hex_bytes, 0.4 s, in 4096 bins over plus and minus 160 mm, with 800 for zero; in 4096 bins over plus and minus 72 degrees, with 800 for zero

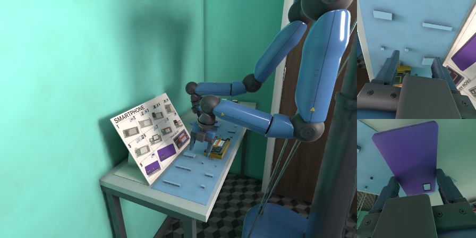R 136 466 1158, 33 94 12, -38 1 92, 74. L 69 446 766, -16 97 19, -88 -23 42, 65. Base. Camera 1309, -2 36 93, 100 5 0

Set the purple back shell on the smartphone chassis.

8B450A7CF944814B7745BABF8C079C75C8AE8264ED800800800
